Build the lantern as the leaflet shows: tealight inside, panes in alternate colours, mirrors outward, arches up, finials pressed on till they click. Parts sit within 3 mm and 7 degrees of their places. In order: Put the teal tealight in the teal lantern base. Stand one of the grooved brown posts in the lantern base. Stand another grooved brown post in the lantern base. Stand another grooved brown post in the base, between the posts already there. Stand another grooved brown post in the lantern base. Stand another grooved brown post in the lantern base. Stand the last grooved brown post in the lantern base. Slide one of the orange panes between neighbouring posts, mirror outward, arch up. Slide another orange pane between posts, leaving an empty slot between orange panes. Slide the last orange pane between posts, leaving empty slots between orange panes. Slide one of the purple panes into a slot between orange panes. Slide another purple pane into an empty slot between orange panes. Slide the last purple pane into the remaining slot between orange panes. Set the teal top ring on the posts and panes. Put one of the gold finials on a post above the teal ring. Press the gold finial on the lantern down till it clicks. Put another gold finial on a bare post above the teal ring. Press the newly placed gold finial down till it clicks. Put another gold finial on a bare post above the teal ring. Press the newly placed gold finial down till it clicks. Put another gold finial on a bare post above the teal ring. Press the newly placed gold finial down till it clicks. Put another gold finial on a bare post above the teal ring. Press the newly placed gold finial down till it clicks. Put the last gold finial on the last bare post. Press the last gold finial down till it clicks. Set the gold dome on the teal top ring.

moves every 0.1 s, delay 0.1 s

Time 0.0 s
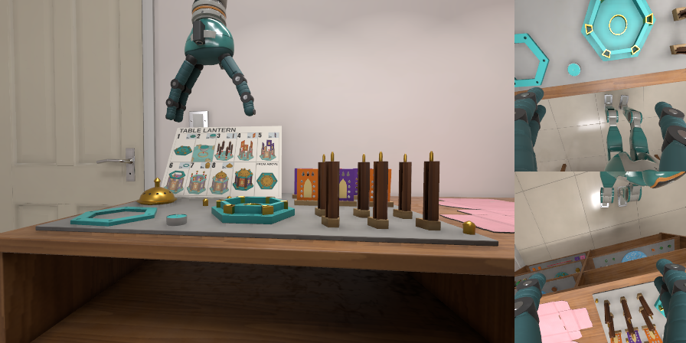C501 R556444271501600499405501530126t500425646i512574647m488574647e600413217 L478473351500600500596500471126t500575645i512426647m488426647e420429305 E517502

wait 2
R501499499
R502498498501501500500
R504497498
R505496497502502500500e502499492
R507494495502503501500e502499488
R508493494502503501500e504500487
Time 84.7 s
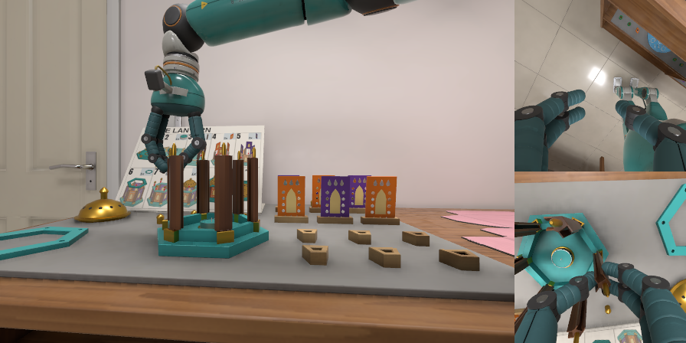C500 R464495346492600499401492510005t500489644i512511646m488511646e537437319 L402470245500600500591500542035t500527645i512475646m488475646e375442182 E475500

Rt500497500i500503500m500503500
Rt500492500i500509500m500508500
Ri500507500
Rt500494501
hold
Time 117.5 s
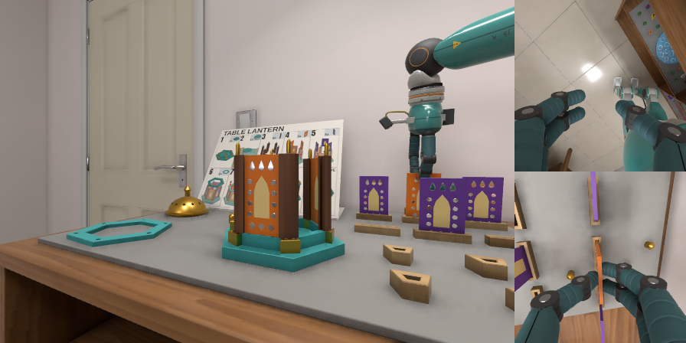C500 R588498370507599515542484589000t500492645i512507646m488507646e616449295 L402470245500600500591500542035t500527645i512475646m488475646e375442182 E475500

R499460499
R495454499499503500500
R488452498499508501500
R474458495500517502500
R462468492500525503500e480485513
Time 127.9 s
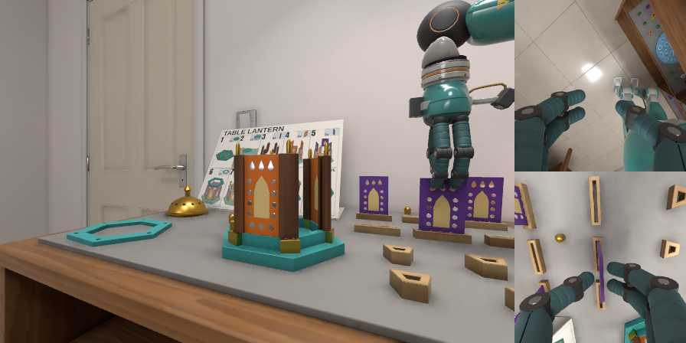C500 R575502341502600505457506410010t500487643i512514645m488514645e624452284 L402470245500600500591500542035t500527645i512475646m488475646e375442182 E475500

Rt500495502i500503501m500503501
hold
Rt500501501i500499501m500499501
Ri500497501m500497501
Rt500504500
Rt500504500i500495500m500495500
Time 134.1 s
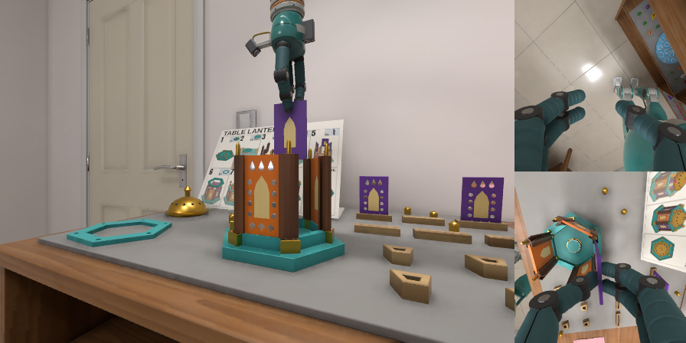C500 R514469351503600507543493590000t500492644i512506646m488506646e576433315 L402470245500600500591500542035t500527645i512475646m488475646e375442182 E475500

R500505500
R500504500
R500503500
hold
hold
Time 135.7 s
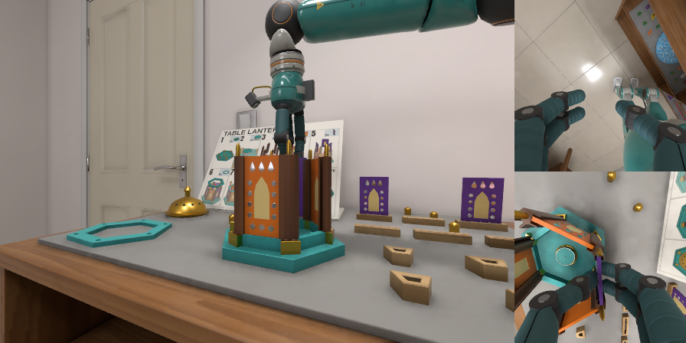C500 R514494351504600507542492590000t500492644i512506646m488506646e581441318 L402471245500600500591500542035t500527645i512475646m488475646e375442182 E475500

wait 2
Rt500518491i500486493m500486493
Rt500506497i500495498m500495498
Rt500499500i500501500m500501500
Rt500498500i500502500m500502500
Rt500497500i500503500m500503500
Rt500496500i500504500m500504500
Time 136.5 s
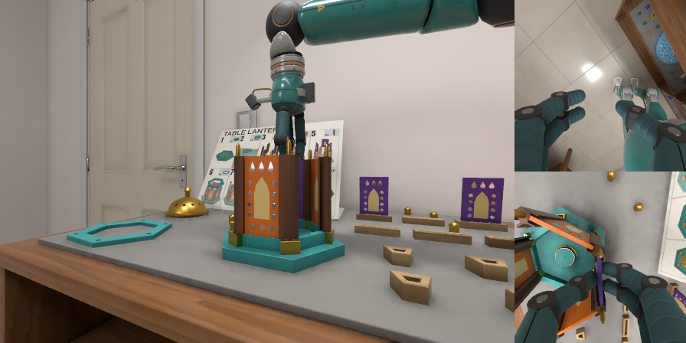C500 R514494351503600507542492590003t500489645i512509646m488509646e581441318 L402471245500600500591500542035t500527645i512475646m488475646e375442182 E475500

Rt500489500i500511500m500511500
R500499500t500491501
hold
hold
hold
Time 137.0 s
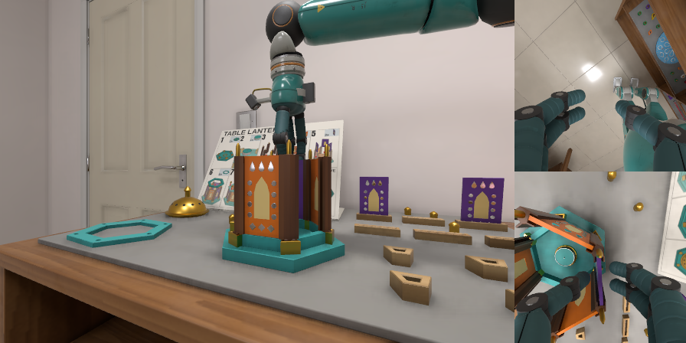C500 R514494351503600507542492590024t500479645i512520646m488520646e581441318 L402471245500600500591500542035t500527645i512475646m488475646e375442182 E475500

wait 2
R500499500
R500497500
R500490500
R501480500
R504467502
R510461506
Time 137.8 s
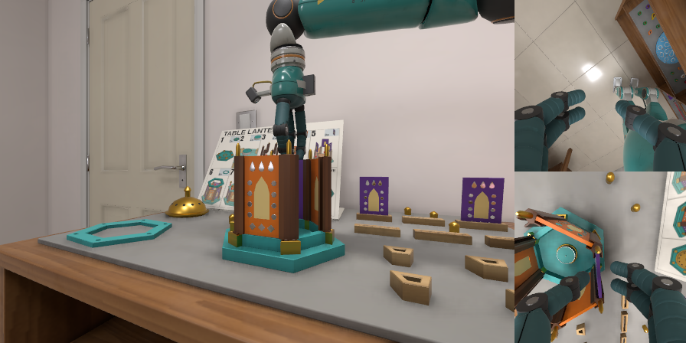C500 R515488351503600508542492590024t500479645i512520646m488520646e580439317 L402471245500600500591500542035t500527645i512475646m488475646e375442182 E475500

R525474515
R540493523501501499500e520501492
R547505526e524505491
R547510527501500499500e523508492
R547512527501500499500
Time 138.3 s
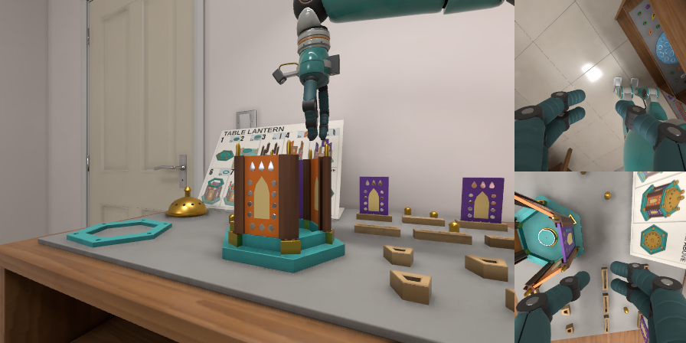C500 R533480362504600508543491590024t500479645i512520646m488520646e589439313 L402470245500600500591500542035t500527645i512475646m488475646e375442182 E475500

R546511526
R547512526502500499500
R546512526
R544513525
R539515523
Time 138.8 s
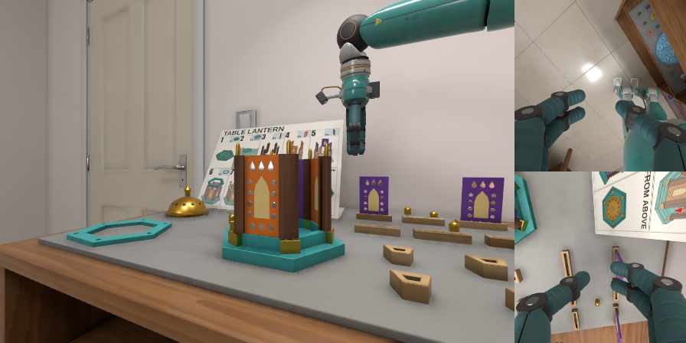C500 R558487376504599510543489590024t500479645i512520646m488520646e597445311 L402470245500600500591500542035t500527645i512475646m488475646e375442182 E475500

R525518515501501499500
R510519506
R501513501501500500500
hold
hold
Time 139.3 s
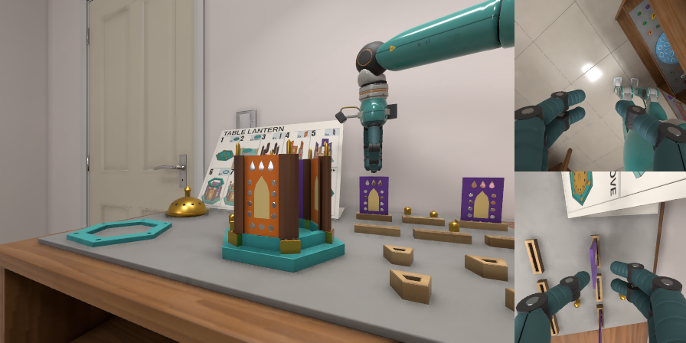C500 R567495382505599511543488589024t500479645i512520646m488520646e599448310 L402470245500600500591500542035t500527645i512475646m488475646e375442182 E475500

hold
R499506497502500498500t500502500i500499500m500499500
R498513494504500497500t500510497i500493498m500493498
R498516495504500498500t500504499i500498500m500498500e508500494
R499516498t500511496i500491498m500491498
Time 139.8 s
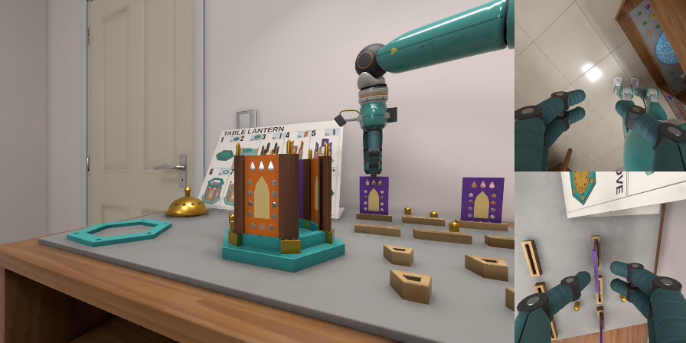C500 R567498380508599515543483589016t500484644i512517646m488517646e602448309 L402470245500600500591500542035t500527645i512475646m488475646e375442182 E475500

R500510500t500500501i500499500m500499500
R500504500t500496502i500501501m500501501
hold
R500500500
Rt500504500i500497500m500497500
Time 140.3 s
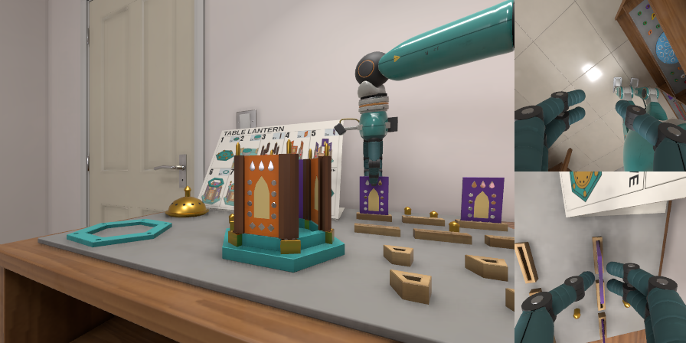C500 R566502380508598516543482589016t500483645i512516646m488516646e602448308 L402470245500600500591500542035t500527645i512475646m488475646e375442182 E475500

Rt500505500i500495500m500495500
Rt500505500
Rt500505500i500495500m500495500
Rt500505500i500495500m500495500
Rt500505500i500495500m500495500
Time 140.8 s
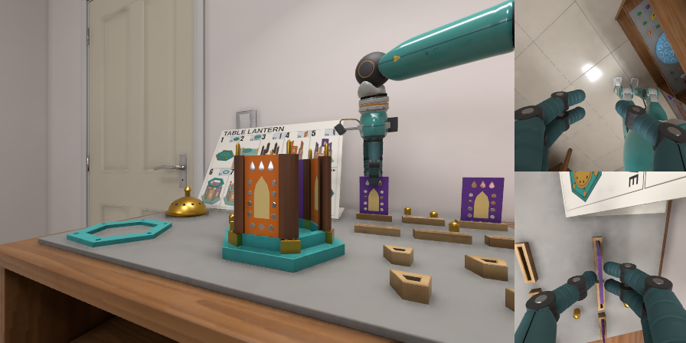C500 R567502380508598516543482589005t500489645i512511647m488511647e602448308 L402470245500600500591500542035t500527645i512475646m488475646e375442182 E475500

Rt500505500i500495500m500495500
Rt500505498i500497499m500497499
Rt500514493i500490495m500490495
Rt500523486i500483490m500483490
R500499500t500524484i500480489m500480489
R500491500t500524485m500480490
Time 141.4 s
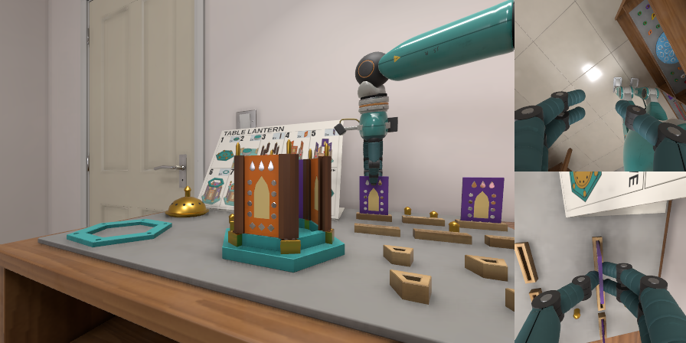C500 R567502380508598516543482589000t500493645i512508646m488508646e602448308 L402470245500600500591500542035t500527645i512475646m488475646e375442182 E475500

R500482500
R500472500
R499464500
R497456499
R494453497500502500500
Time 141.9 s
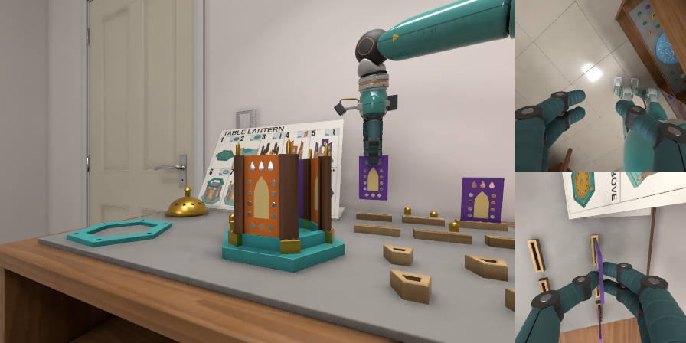C500 R566485380508598516543482589000t500493645i512508646m488508646e600445309 L402470245500600500591500542035t500527645i512475646m488475646e375442182 E475500

R482456494499507500500
R470465490499511501500e477483507
R460475487499514502500e477484506
R456482484499516502500e476487507
R453488483498517503500
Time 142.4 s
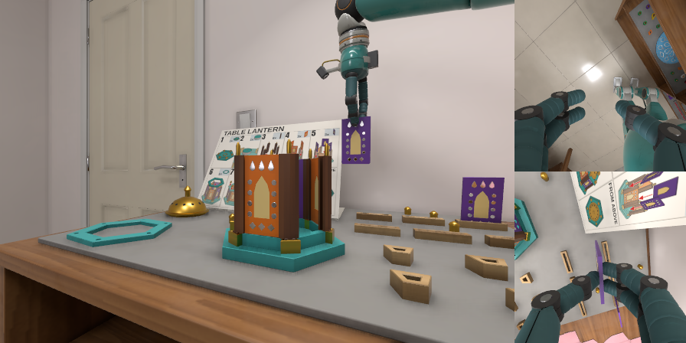C500 R549467374508599513561485578000t500493645i512508646m488508646e588437312 L402470245500600500591500542035t500527645i512475646m488475646e375442182 E475500

R453491482498517503500
R454492480498517502500
R455493478499517502500e476489503
R456493475499518502500e477484499
R457492473498518502500e476484498
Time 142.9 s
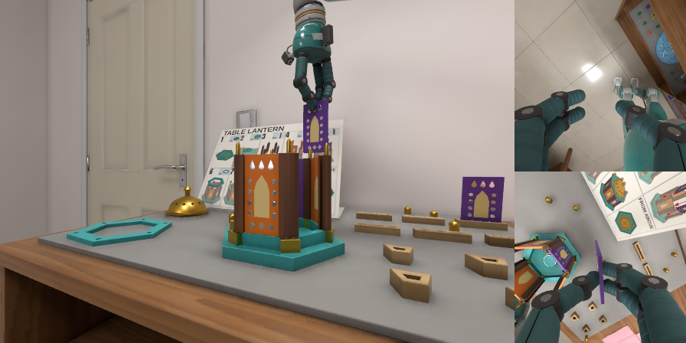C500 R524463362508599508583489554000t500493645i512508646m488508646e575430314 L402470245500600500591500542035t500527645i512475646m488475646e375442182 E475500

R458492471498518502500e477487498
R460493470498517502500e478490498
R461492468498517502500e478490497
R463492467498517501500e478490496
R464493467498517501500e477489496
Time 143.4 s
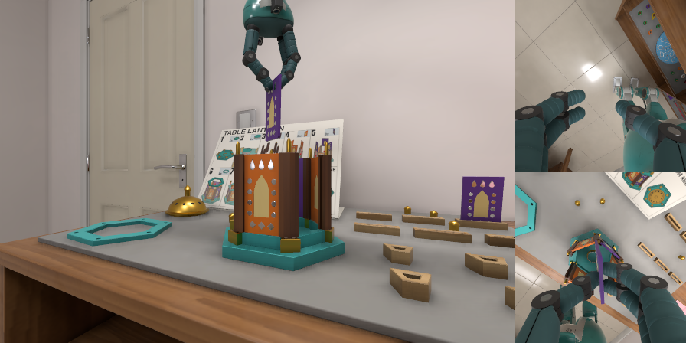C500 R502458345507600502597493524000t500493645i512508646m488508646e562424313 L402470245500600500591500542035t500527645i512475646m488475646e375442182 E475500

R467496471499516501500
R478504481499510501500
R491512491499505500500
R498511498
R500506500
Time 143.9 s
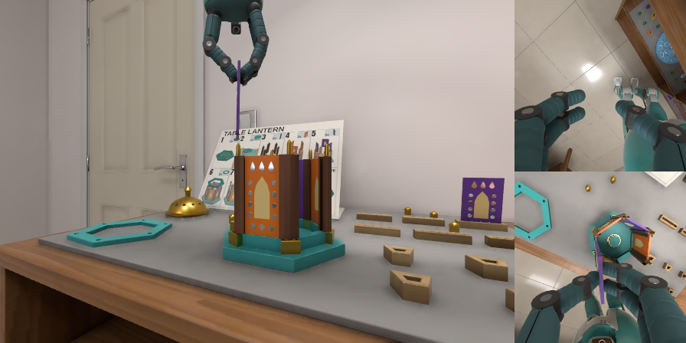C500 R492461336506600500600494508000t500493645i512508646m488508646e556423312 L402471245500600500591500542035t500527645i512475646m488475646e375442182 E475500

hold
hold
hold
R500500501
R500502501
R499505500500500499500
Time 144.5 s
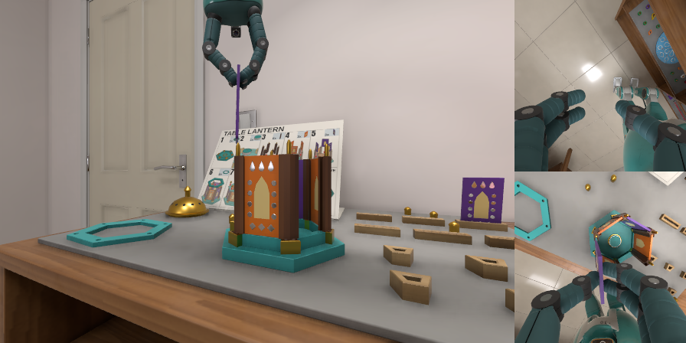C500 R492462336506600499600494508000t500493645i512508646m488508646e556423313 L402471245500600500591500542035t500527645i512475646m488475646e375442182 E475500

R499506500
R499505500500500499500
R500505500
R500505500
R500505500
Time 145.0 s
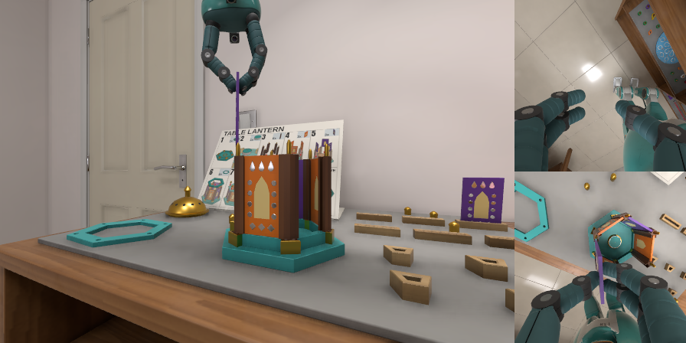C500 R492465336508600499599492508000t500493645i512508646m488508646e556424313 L402471245500600500591500542035t500527645i512475646m488475646e375442182 E475500

R500505500
R500505500
R500505500
R500505500
R500505500
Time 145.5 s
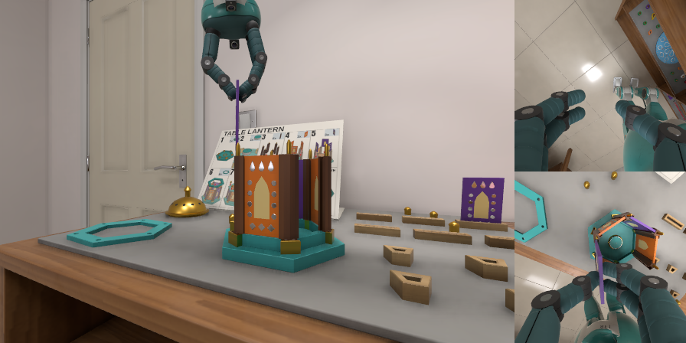C500 R492468336508600499599492508000t500493645i512508646m488508646e557425314 L402471245500600500591500542035t500527645i512475646m488475646e375442182 E475500

R500505500
R500504500
R500504500
R500504500
hold
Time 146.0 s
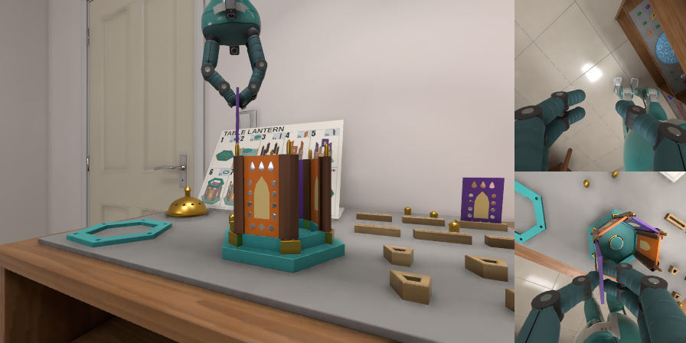C500 R492470336508600499599492508000t500493645i512508646m488508646e557426315 L402471245500600500591500542035t500527645i512475646m488475646e375442182 E475500

Rt500523487i500480490m500479490
hold
hold
R500510500
R500521500500500499500
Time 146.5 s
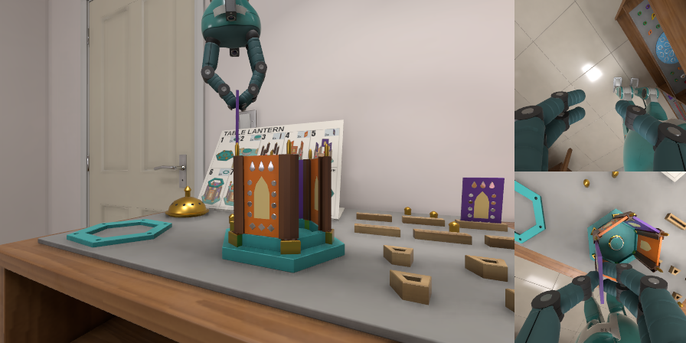C500 R492472336508600499599492508000t500493645i512508646m488507646e558427315 L402471245500600500591500542035t500527645i512475646m488475646e375442182 E475500

R501530500e503507504
R501533500
R500534500
R500533500
R500525500
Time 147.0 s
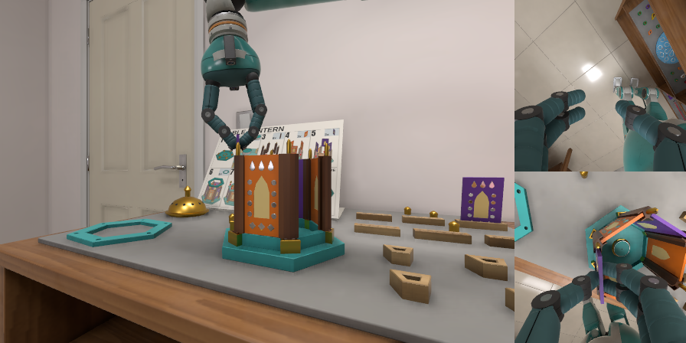C500 R492490336509600499599491508000t500493645i512508646m488507646e559432318 L402470245500600500591500542035t500527645i512475646m488475646e375442182 E475500

R500517500
R500508500
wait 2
Rt500518490i500485493m500484492
Rt500506497i500495498m500494498
R500501500t500499500i500501500m500501500
Rt500498500i500502500m500502500
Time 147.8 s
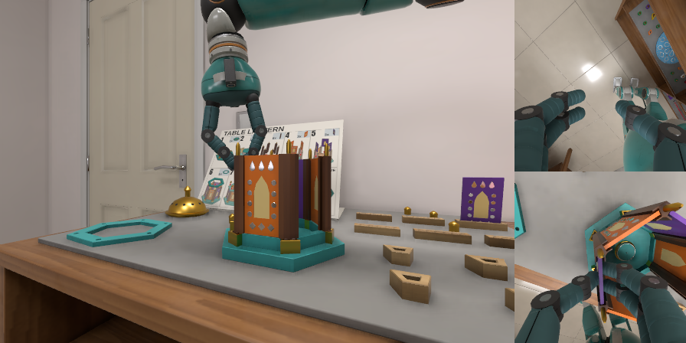C500 R492494336508600499599492508000t500491645i512508646m488508647e559434319 L402470245500600500591500542035t500527645i512475646m488475646e375442182 E475500

R500501500500500499500t500497500i500503500m500503500
Rt500496500i500504500m500504500
Rt500489500i500510500m500511500
Rm500509500
hold
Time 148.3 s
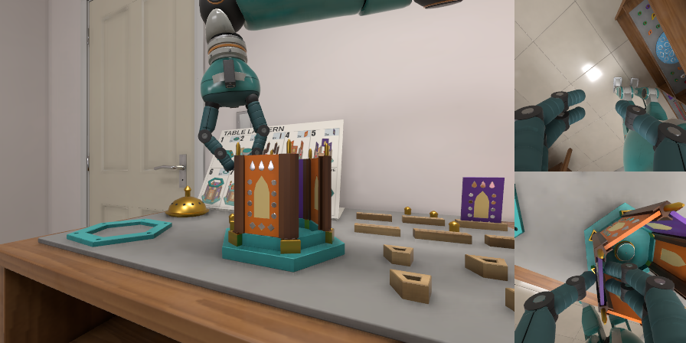C500 R492494336509600499599491508018t500482645i512517646m488517647e559434319 L402470245500600500591500542035t500527645i512475646m488475646e375442182 E475500

hold
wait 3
R500499500
R500497500
R500490500
R501480500
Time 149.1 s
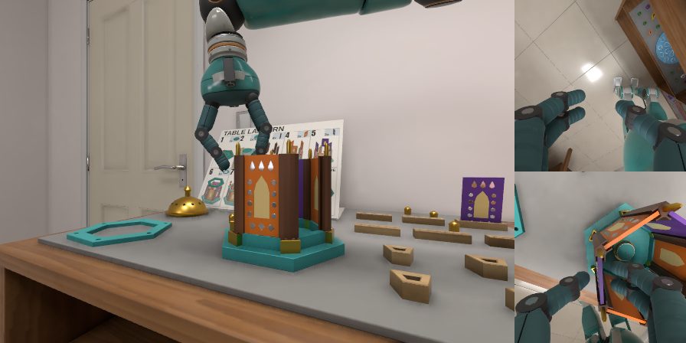C500 R492493336509600499599491508024t500479645i512520646m488520647e559433319 L402470245500600500591500542035t500527645i512475646m488475646e375442182 E475500

R504467501500499500500
R510460502500497500500e507485491
R527470505501493500500e524490491
R545487509501489500500e539500494
R553500512500487500500e546508494
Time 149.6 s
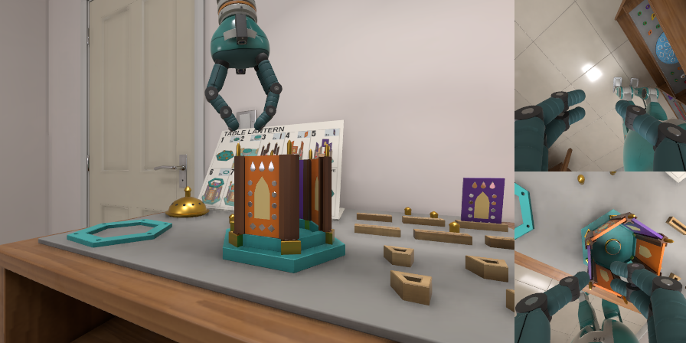C500 R501477338509600501598491515024t500479645i512520646m488520647e569429315 L402471245500600500591500542035t500527645i512475646m488475646e375442182 E475500

R553504512500487500500e546510492
R553506512500487500500e545513490
R553505511501486500500e543512487
R553507511500486499500
R553506511500487499500
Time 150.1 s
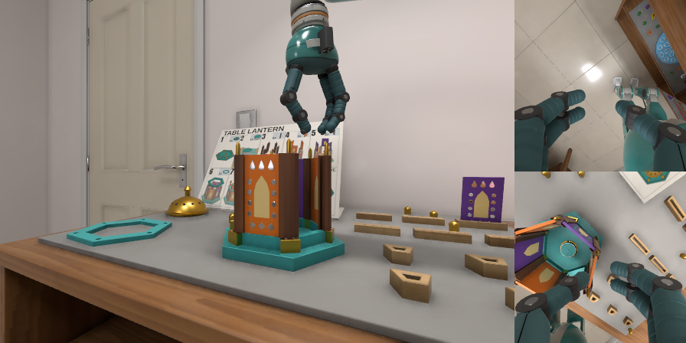C500 R530480344507600504591492540024t500479645i512520646m488520647e594436309 L402470245500600500591500542035t500527645i512475646m488475646e375442182 E475500

R553506511501487499500
R553505511501486499500
R553506511500486499500
R554506512500487499500
R553506512501487499500
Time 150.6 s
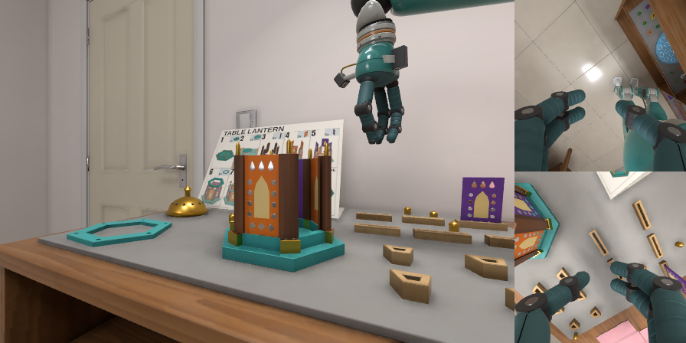C500 R559483350507600506578491562024t500479645i512520646m488520647e611444298 L402470245500600500591500542035t500527645i512475646m488475646e375442182 E475500

R553506511501486499500
R553505511501486499500
R553506511501486499500
R553506511501486498500
R552506510501487498500
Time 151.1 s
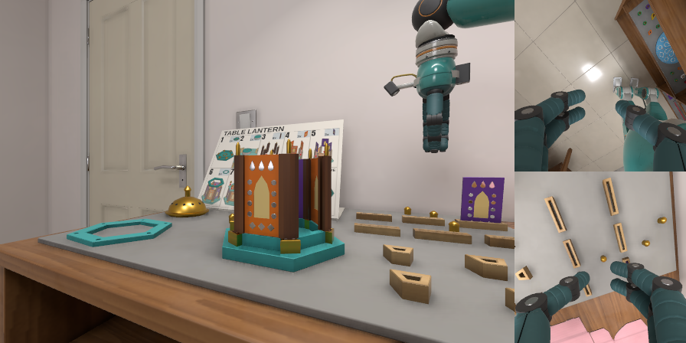C500 R588487356505599509559489580024t500479645i512520646m488520647e621449288 L402470245500600500591500542035t500527645i512475646m488475646e375442182 E475500

R551507510500487499500
R545509510501488499500e506506494
R528515506501493499500
R510518502501497499500
R502513500
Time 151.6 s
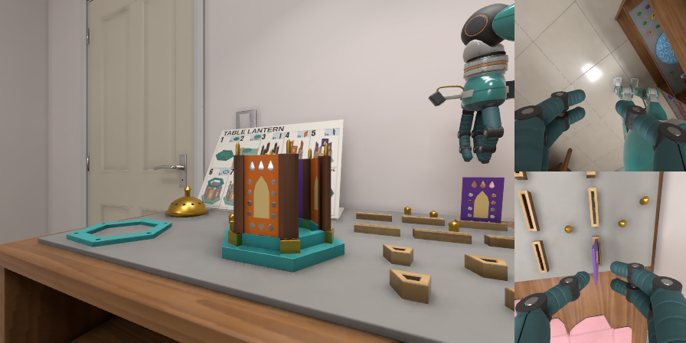C500 R610493361505599511543488589024t500479645i512520646m488520647e624452284 L402470245500600500591500542035t500527645i512475646m488475646e375442182 E475500

hold
hold
hold
R498507497502500499500t500502500i500499500m500498500
R496514495504500497500t500510497i500493498m500492498
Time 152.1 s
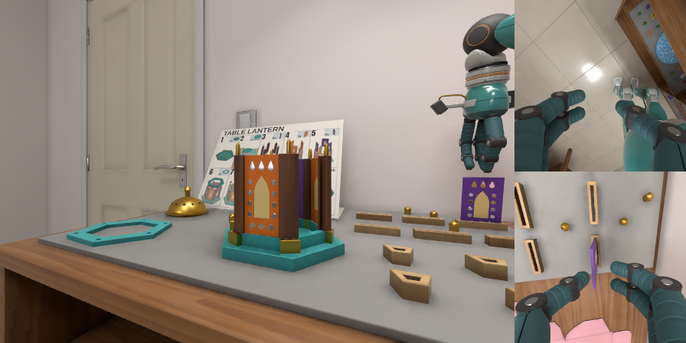C500 R610496361506599513543486589024t500479645i512520646m488519647e625453283 L402470245500600500591500542035t500527645i512475646m488475646e375442182 E475500

R498517496504500498500t500502500i500498500m500498500
R499516499502500499500t500510496i500491497m500491497
R500511499t500497502i500501501m500502501
hold
R500500500
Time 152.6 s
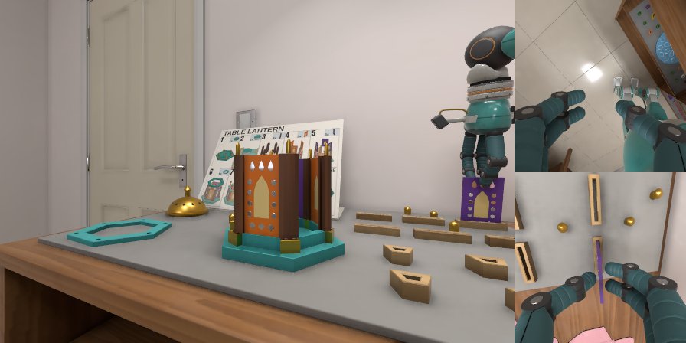C500 R609502360509598516542482589014t500484645i512515646m488515646e627454280 L402470245500600500591500542035t500527645i512475646m488475646e375442182 E475500

hold
Rt500504500i500497500m500496500
Rt500505500i500496500m500495500
Rt500506500i500496500m500495500
Rt500505500i500496500m500495500
Rt500505500i500496500m500495500
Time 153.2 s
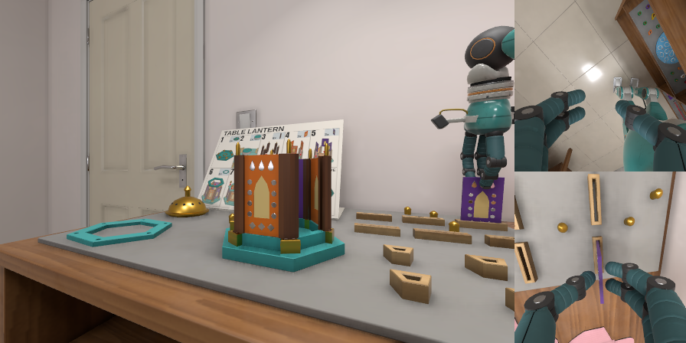C500 R609502360508598516542482589008t500487646i512513646m488512647e627454280 L402470245500600500591500542035t500527645i512475646m488475646e375442182 E475500

Rt500505500i500496500m500495500
Rt500505500i500496500m500495500
Rt500500499i500496500m500499499
Rt500502499i500499500m500498499
Rt500512495i500493497m500491496
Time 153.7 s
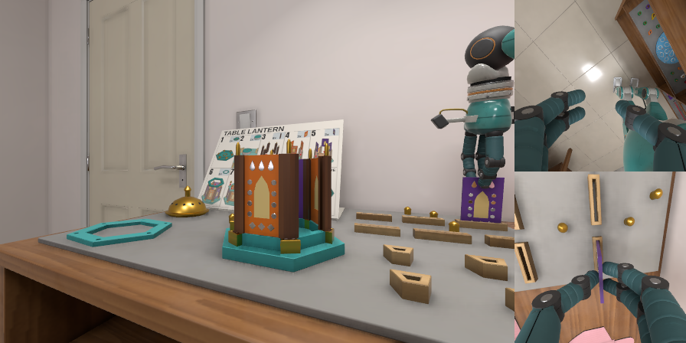C500 R609502360508598516542482589002t500490646i512509647m488509647e627454280 L402470245500600500591500542035t500527645i512475646m488475646e375442182 E475500

Rt500522489i500487494m500484493
Rt500527484i500481490m500479489
R500499500t500525485m500478489
R500491500i500481490
R499483499
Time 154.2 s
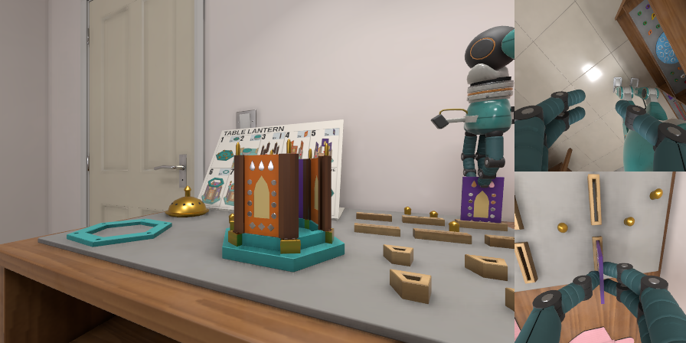C500 R609502360508598516542482589000t500493645i512508646m488508647e626454280 L402470245500600500591500542035t500527645i512475646m488475646e375442182 E475500

R493476496500498500500
R485473491499495500500
R473476484498491499500
R463480479497487499500e498501505
R459483477497486499500
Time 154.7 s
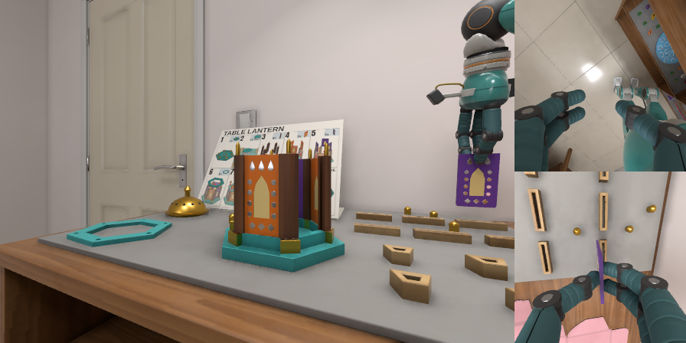C500 R600489354507598516533483593000t500493645i512508646m488508647e626453281 L402470245500600500591500542035t500527645i512475646m488475646e375442182 E475500

R459483476497486500500
R459484476497486500500
R457483477497485500500
R456482478497485500500
R456482480497485500500
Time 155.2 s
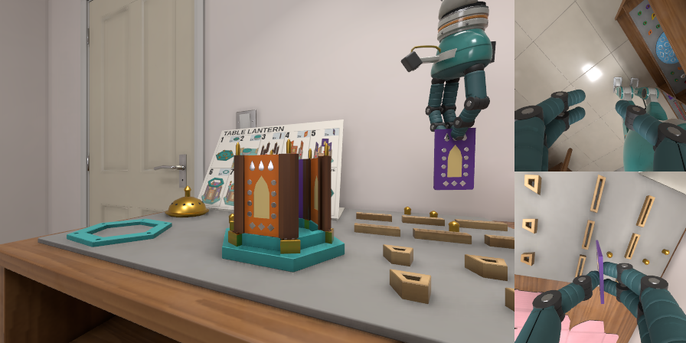C500 R577480341505599513506487599000t500493645i512508646m488508647e622450286 L402470245500600500591500542035t500527645i512475646m488475646e375442182 E475500

R456483482497486500500
R455483484497486500500
R454483485497485501500
R454483487497486501500e475480519
R453483488498486501500
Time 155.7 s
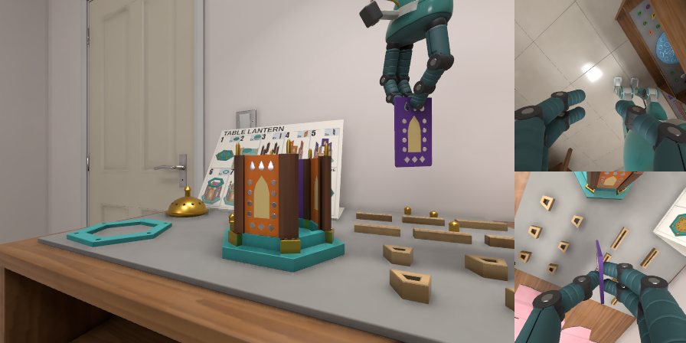C500 R553470332502600509478492597000t500493645i512508646m488508647e611441297 L402470245500600500591500542035t500527645i512475646m488475646e375442182 E475500

R452483489498485501500
R453483491498485501500
R453483491498486501500
R454484491498486501500e464481513
R458488492499487501500
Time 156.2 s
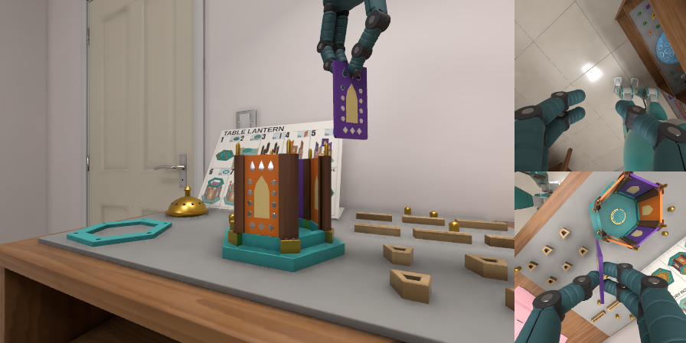C500 R527460326499600506453495588000t500493645i512508646m488508647e592430306 L402470245500600500591500542035t500527645i512475646m488475646e375442182 E475500

R473499495499491501500i500480489
R488509498
R496510500500499500500
R499506500
hold
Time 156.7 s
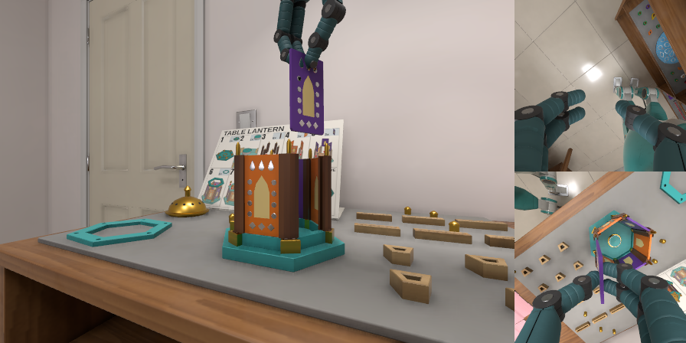C500 R516461324498600504443495582000t500493645i512508646m488508647e586429309 L402470245500600500591500542035t500527645i512475646m488475646e375442182 E475500

R500500500500500501500
hold
R501500500
hold
R501502499501499500500
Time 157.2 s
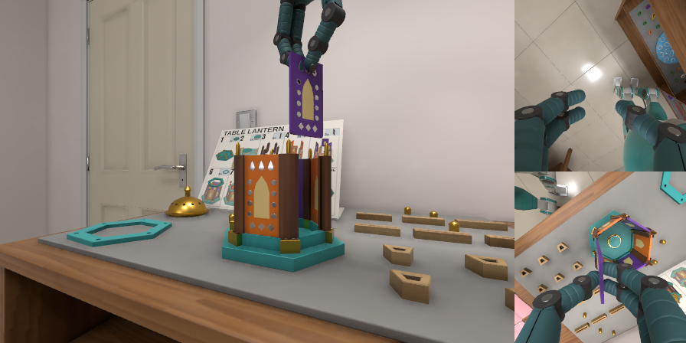C500 R516462324498600504443495582000t500493645i512508646m488508647e586429309 L402470245500600500591500542035t500527645i512475646m488475646e375442182 E475500

R501504499
R501505498501499500500
R501505498501499500500
R501505499
R501505500
